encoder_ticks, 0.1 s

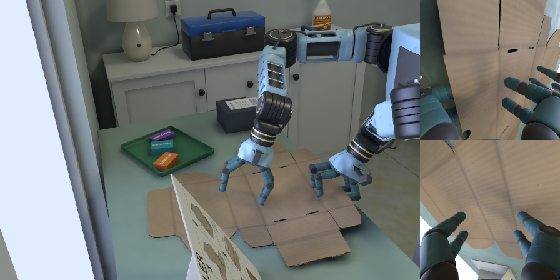R joints 92 25 -101 94 -110 71 99, 552 -52 45, 38 3 -92, -84 43 -33, 85, tips 19 -48 131, 19 54 131, -19 51 131, -19 -48 131. L joints 103 10 -121 132 -133 77 124, 361 3 12, 57 -9 -82, 81 -12 57, 38, tips 19 27 112, 19 -27 112, -19 -27 112, -19 27 111. Torso joints 612. Base. Camera 841 806 661, -22 -86 -46, -96 27 -6
3094,2336,901,3121,792,2853,3179,85,19,-48,131,19,54,131,-19,51,131,-19,-48,131,3225,2166,671,3546,540,2924,3463,38,19,27,112,19,-27,112,-19,-27,112,-19,27,111,612,0,0,2048

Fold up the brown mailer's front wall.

3054,2509,942,3260,815,2804,3349,81,19,-48,131,19,49,131,-19,48,131,-19,-48,132,3224,2164,670,3545,538,2925,3464,39,19,27,112,19,-28,112,-19,-28,112,-19,27,111,612,0,0,2048
